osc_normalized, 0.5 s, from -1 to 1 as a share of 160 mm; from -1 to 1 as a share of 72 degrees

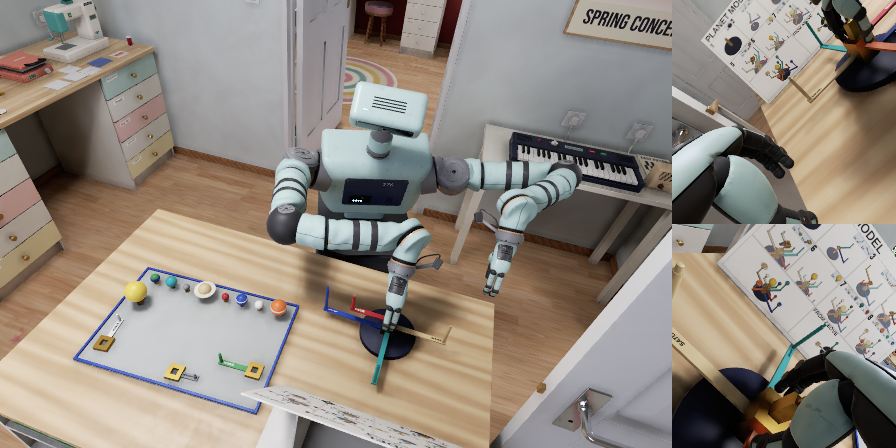R 549 8 75, 0 -1 -100, 92 -40 0, 44, tips 13 12 105, 20 68 106, 6 69 106. L 471 260 112, 0 0 -100, -95 30 0, 43, tips 13 -11 104, 21 -67 105, 6 -67 105. Base. Camera 1118 -205 888, -74 7 -67, 4 100 7

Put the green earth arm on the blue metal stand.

[0.098, -0.297, 0.150, 0.000, 0.000, 0.013, -0.09, 0.000, 0.000, 0.000, 0.000, 0.000, 0.000, 0.000, 0.000, 0.000, 0.000, 0.000, 0.000, 0.000, 0.000, 0.000, -0.08, 0.000, 0.000, 0.000, 0.000, 0.000, 0.000, 0.000, 0.000, 0.000, 0.000, 0.000, 0.000]
